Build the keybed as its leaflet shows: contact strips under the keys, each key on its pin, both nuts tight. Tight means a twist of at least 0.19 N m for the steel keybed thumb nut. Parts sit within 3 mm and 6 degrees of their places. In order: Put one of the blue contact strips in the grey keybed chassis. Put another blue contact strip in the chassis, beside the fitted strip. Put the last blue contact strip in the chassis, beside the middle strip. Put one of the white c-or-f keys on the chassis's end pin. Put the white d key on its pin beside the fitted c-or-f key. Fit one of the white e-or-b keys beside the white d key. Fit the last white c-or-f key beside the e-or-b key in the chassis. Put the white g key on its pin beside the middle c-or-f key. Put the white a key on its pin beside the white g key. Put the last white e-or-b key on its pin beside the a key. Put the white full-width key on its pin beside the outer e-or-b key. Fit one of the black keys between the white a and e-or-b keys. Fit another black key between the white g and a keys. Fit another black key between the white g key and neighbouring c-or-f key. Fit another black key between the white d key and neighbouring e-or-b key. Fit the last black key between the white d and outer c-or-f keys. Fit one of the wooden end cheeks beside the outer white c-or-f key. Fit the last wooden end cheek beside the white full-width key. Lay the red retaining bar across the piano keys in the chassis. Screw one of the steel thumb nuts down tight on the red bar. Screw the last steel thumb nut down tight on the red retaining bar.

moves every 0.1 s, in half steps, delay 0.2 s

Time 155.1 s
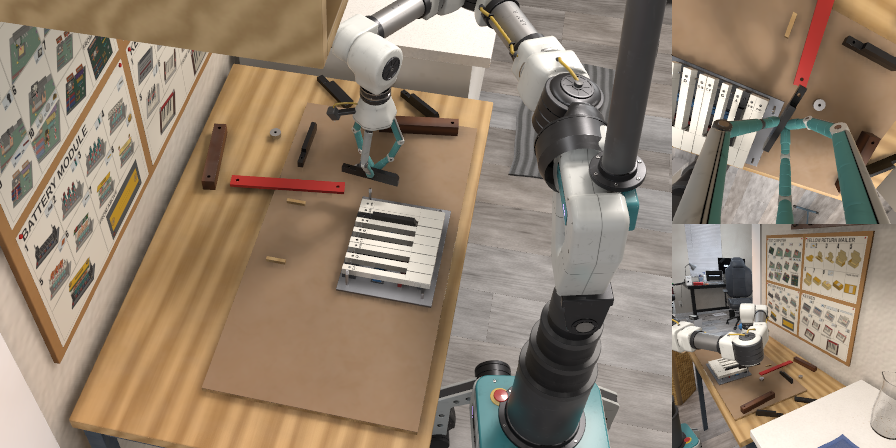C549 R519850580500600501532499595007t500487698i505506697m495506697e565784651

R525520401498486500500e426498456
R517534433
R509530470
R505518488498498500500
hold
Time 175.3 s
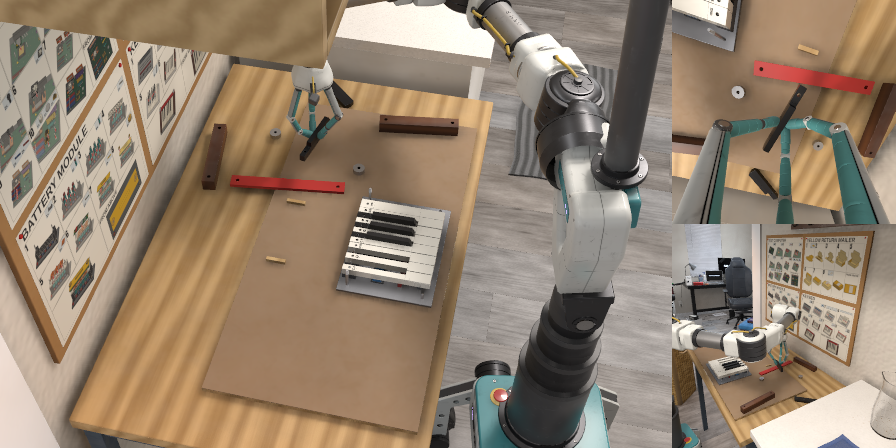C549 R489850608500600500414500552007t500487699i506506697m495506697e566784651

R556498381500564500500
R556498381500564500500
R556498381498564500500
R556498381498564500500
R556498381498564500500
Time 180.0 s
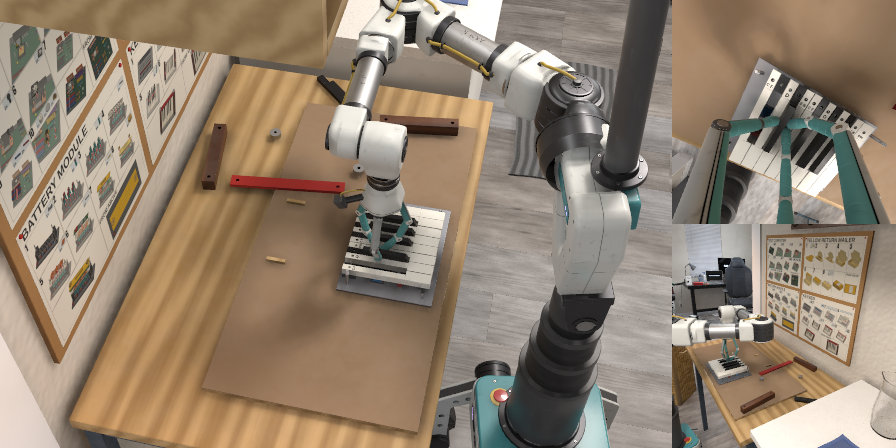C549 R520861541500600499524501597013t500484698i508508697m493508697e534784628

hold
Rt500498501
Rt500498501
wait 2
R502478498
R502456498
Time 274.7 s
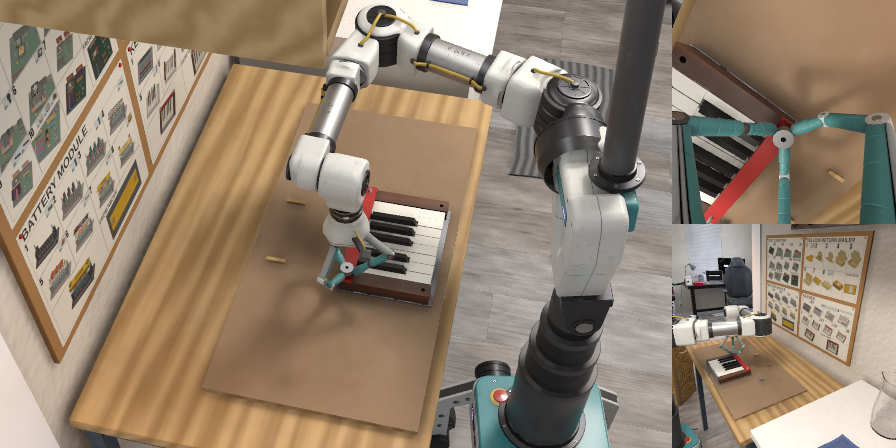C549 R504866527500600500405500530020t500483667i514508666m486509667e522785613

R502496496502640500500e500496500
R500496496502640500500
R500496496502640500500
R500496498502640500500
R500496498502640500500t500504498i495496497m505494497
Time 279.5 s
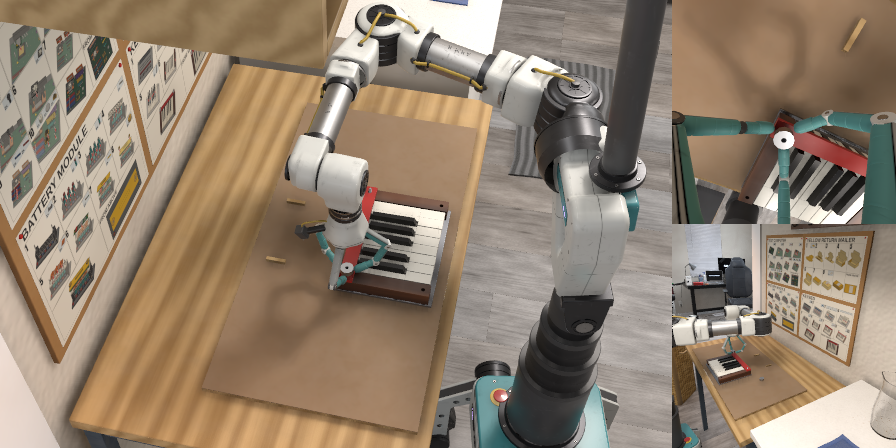C549 R504866527501600501509499600030t500479667i518511667m482510667e522785612

R502498500500362500500
R502498498500362500500
R502496498500360500500e502500504
R502498498500360500500
R502498498500360500500
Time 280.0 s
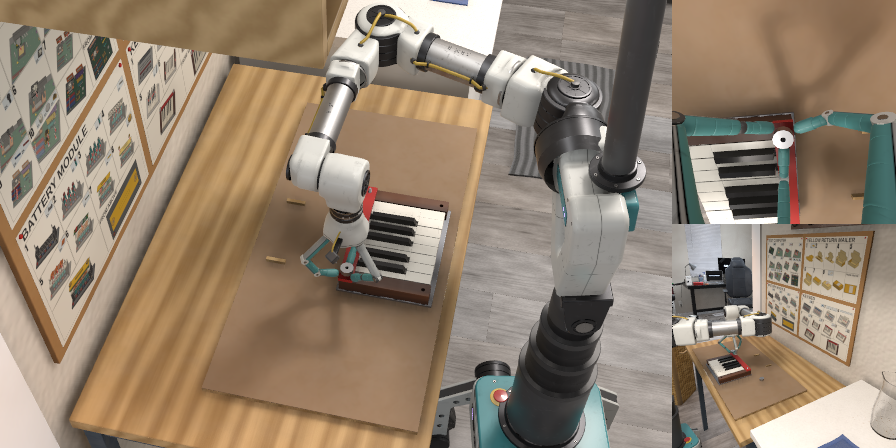C549 R504866527500600500419500559030t500479667i518511667m482510667e522785613

R502498498500360500500
R502498498500362500500e502500504
R502498498500362500500t500502500i498499500m502499500
R502498498500362500500t500504500i496498500m504498500
R502498498500368500500t500504500
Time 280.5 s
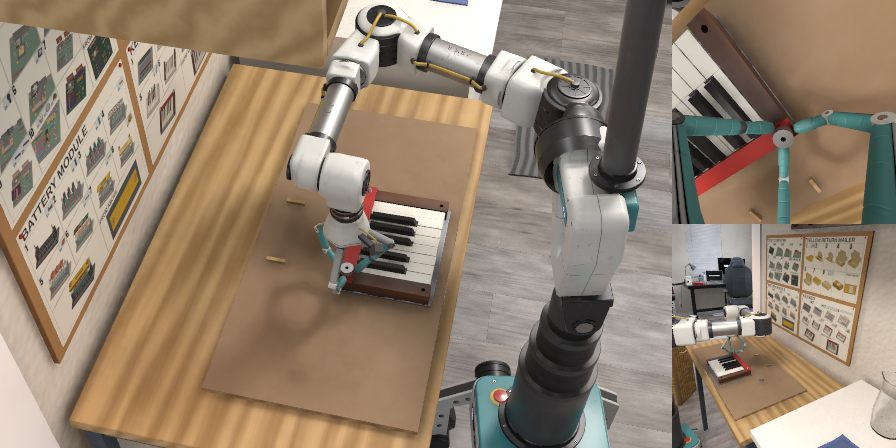C549 R504866527500600500408500461029t500480667i518510667m482510667e522785613

R502498498500406500500t500501500i496498500m504498500
R502498498500458500500t500501499i499499499m502499499
R502498498500530500500t500504497i496497497m504498497e502496502
R502498500500586500500t500507496i494495496m506497496
R502498498500622500500t500506497
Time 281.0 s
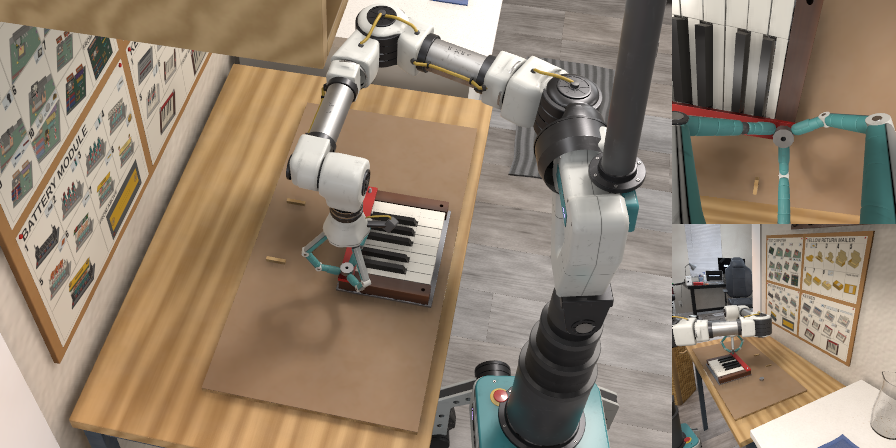C549 R504866527500600500437500422021t500483666i515509667m486509667e522786613

R502496498500636500500t500506498m505495497
R502496498502640500500i494496497e500498500
R502496498502640500500
R502496498502640500500
R502496498500640500500e502498502
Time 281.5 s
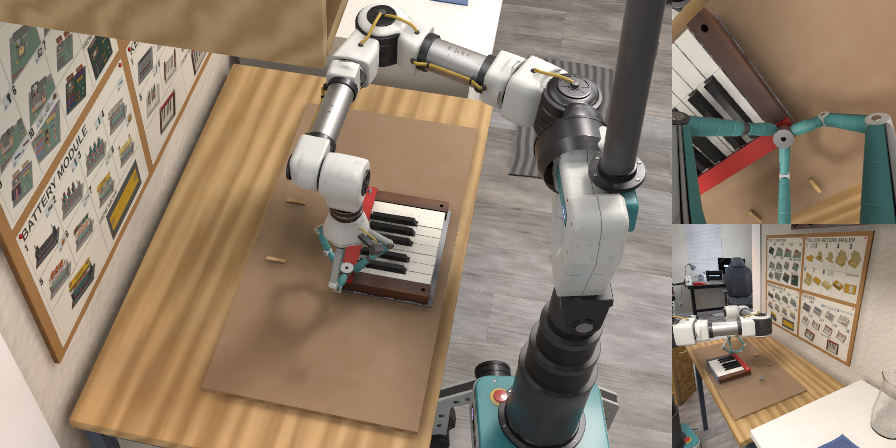C549 R504866527500600500400500500020t500483667i514508666m487509666e522785613

R502496496500640500500
R502496496500640502500
R502496496500638502500
R502496496502638500500e502498504
R500496496502640500500
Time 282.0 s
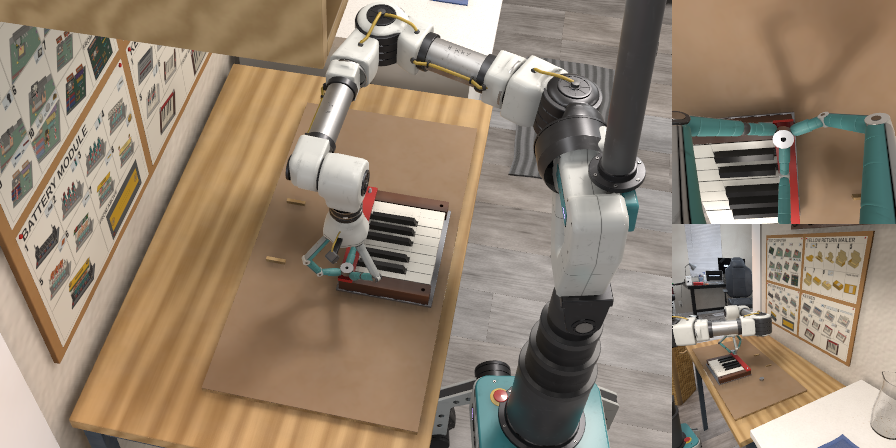C549 R504866527500600500449500586020t500483667i514508666m486509667e522785613

R500496496502640500500
R500496496500640500500
R500496496500640500500e502496504
R500496498500640500500
R500496498502640500500
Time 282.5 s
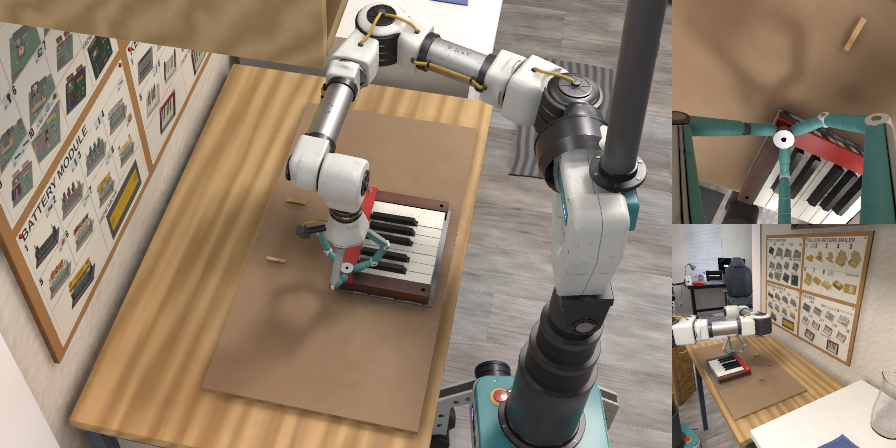C549 R504866527501600500548500588020t500484667i514509667m486509667e522785613

R500496498502640500500
R500496498502640500500
R500496498502640500500m505493496e502496504
R500496498502638500500
R500496498500638500500
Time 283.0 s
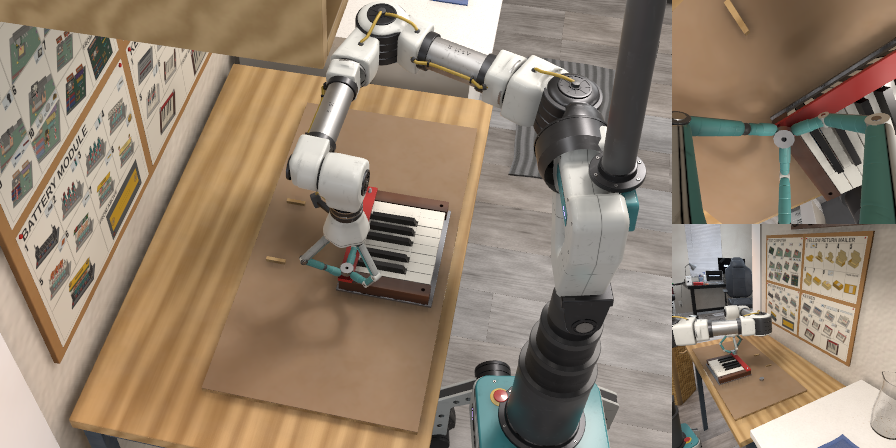C549 R504866527500600500600500493020t500484667i514509667m486509667e522784613

R500496498500640500500e502496502
R500496498500640500500
R500496498500640498500
R500496498500640498500
R500496500500632500500t500504498i495497498m504496498e504496506
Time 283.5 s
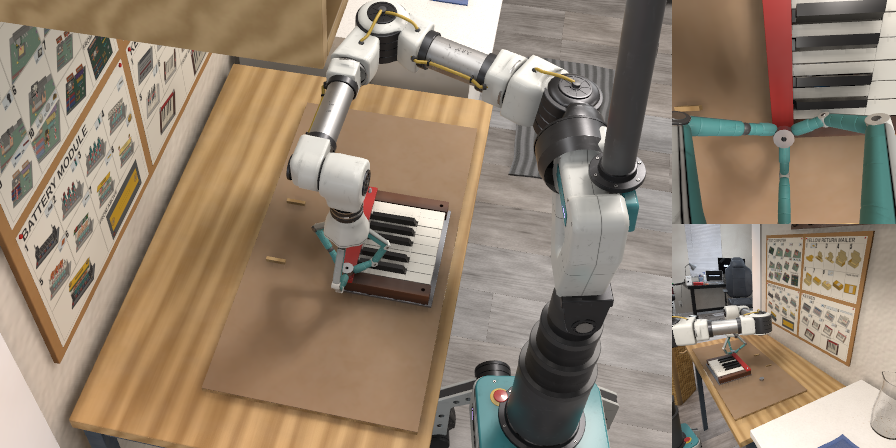C549 R504866527500600500554500416020t500483667i514508667m487508667e522783613

R500496500502594500500t500501499i498499499m501499499
Rt500499500i500501500m499500500
R502496498500516500500t500499500i501501500m499500500
Rt500498500i501501500m498501500
R502498498t500498500i502501500m498501500
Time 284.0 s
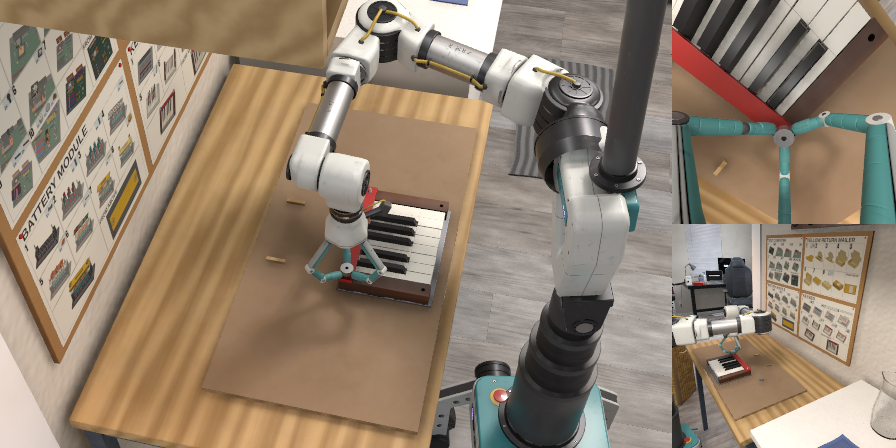C549 R504866527500600500495500400023t500482667i516510668m486509667e522783613

Rt500498500m498501500
Rm498501500
Rt500499500i501500500m498500500
Rm498500500
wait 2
R502498498500454500500
R502498498500408500500
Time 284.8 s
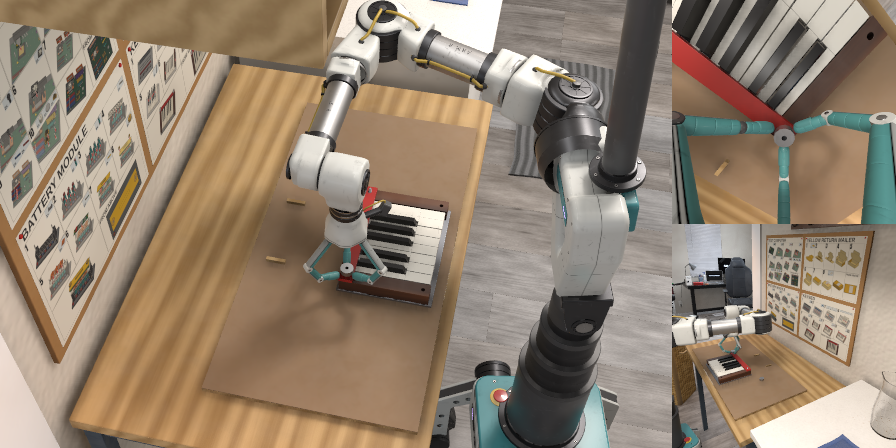C549 R504866527500600499495499400030t500479667i518510668m482511667e522783613

R502498498500374500500
R502498498500364500500e502502504
R502498498500362500500
R502498498500360500500
R502498498500360500500
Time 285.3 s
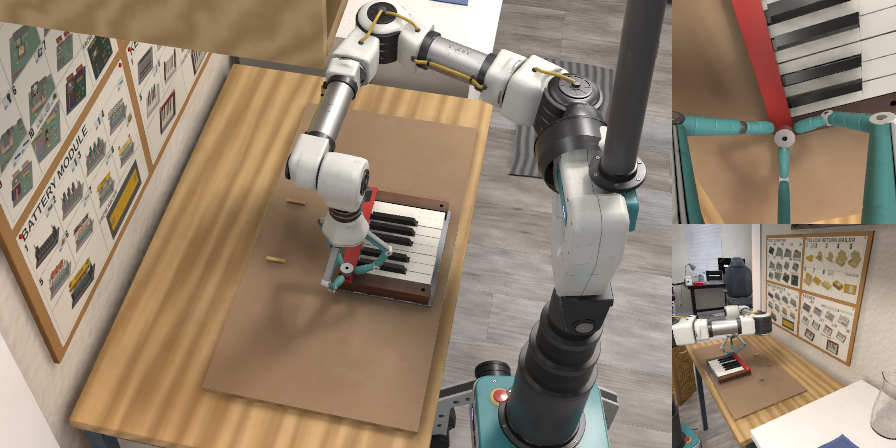C549 R504866527501600499570499428030t500479667i518510668m481511667e522783613

R502498498500360500500
R502498498500360500500e500500500
R502498498500360502500
R502498498498362502500
R502498498498362500500
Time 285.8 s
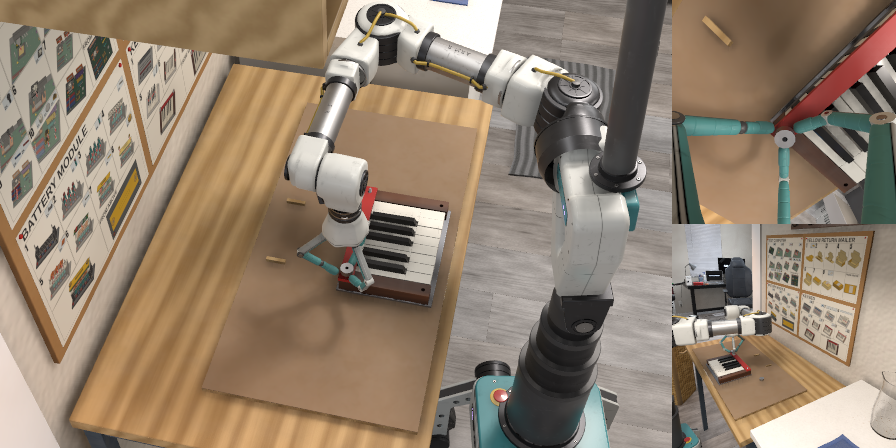C549 R504866527501600500597499524030t500479667i518510668m481511667e522784612

R502498498500362500500
R502498498500360500500e502500504
R502498498500360500500
R502496498500360500500
R502498498500360500500
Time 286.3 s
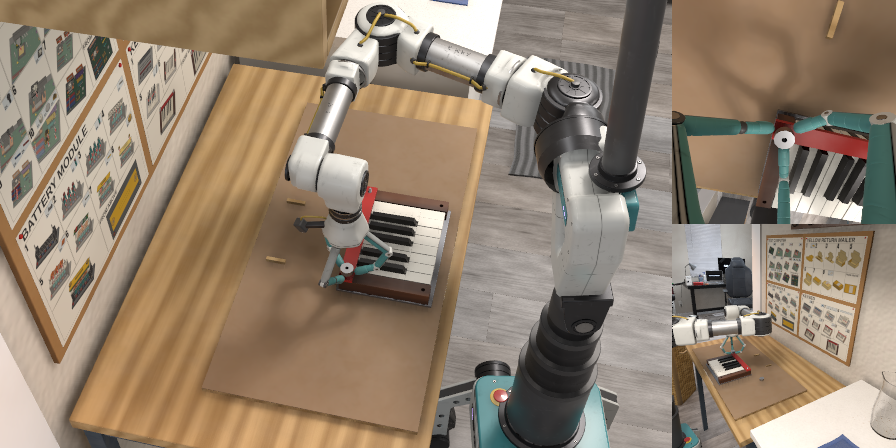C549 R504866527501600500529500596030t500479667i518510668m481511667e522784613

R502498498498360500500
R502498498498360500500e504500508
R502498498498362500500
R502498498500362502500
R502498498500362500500
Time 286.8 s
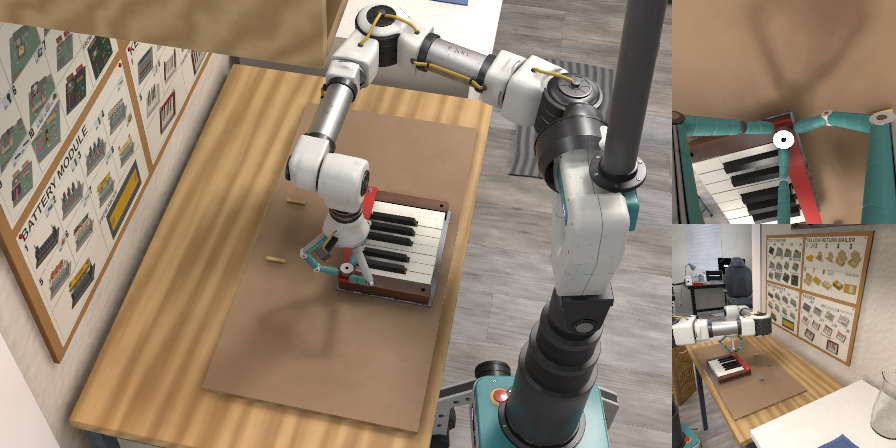C549 R504866527500600500433500574030t500479667i518510668m481511667e522785613

R502498500500360500500
R502498498500360500500e502500506
R502498498500360500500
R502498498500360500500t500502500i497499500m502499500
R502496498500360500500t500504500i495497500m504498500
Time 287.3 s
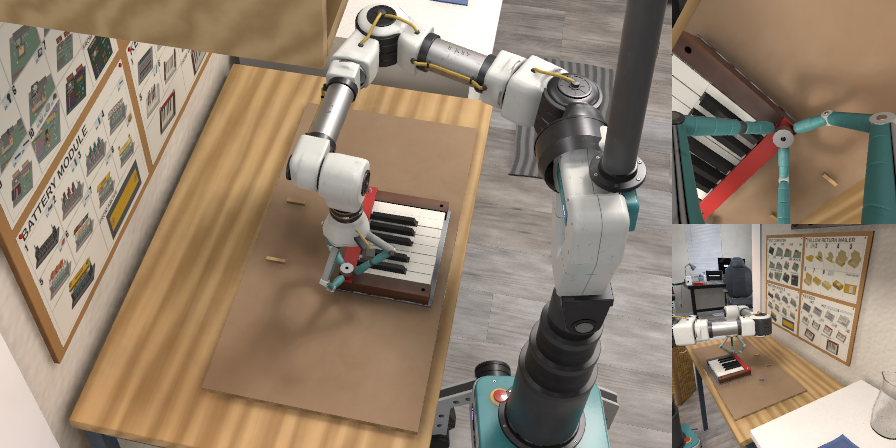C549 R504866527500600500402500480030t500479667i518510668m481511667e522785613

R502498498500368500500t500504500m504498500
R502498498500408500500t500504500i497498500m504498500e502500502
R502498498500458500500t500501499i498498498m502499499
R500498500500530500500t500504497i495496496m504498497
R500498500500586500500
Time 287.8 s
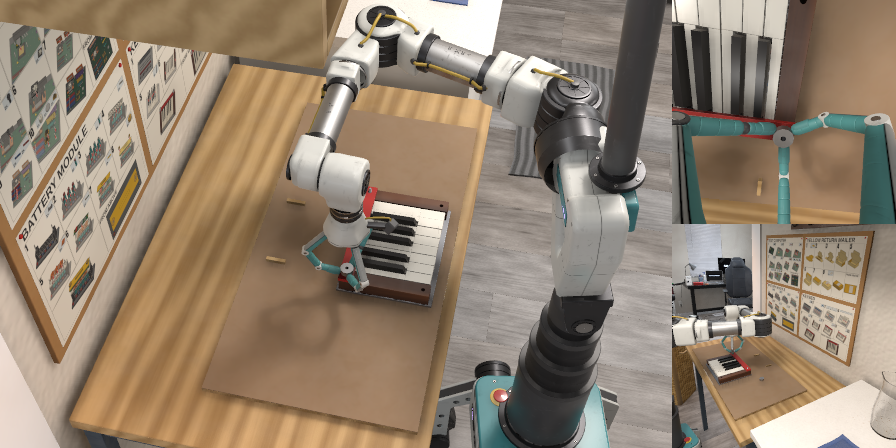C549 R504866527500600500447500416022t500482668i514509668m485509668e522785613

R502498500500624500500i496496497
R502496498500636500500m502497499e502496502
R502496498500640500500i495497497m503497498
R502496498502640500500t500504498i494497497m503496498
R502498498502640500500t500505497i493496496m504496497
